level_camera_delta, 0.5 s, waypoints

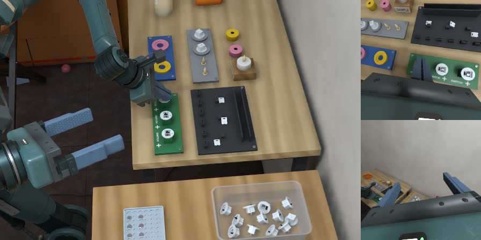R -139 666 578, 86 7 51, 50 -37 -78, 110. L -67 1094 1062, 55 79 27, 8 27 -96, 2. Base. Camera 1946, -2 75 67, 100 3 0

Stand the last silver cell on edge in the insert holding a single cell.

R500500500 L500503506469500498498 B500500500
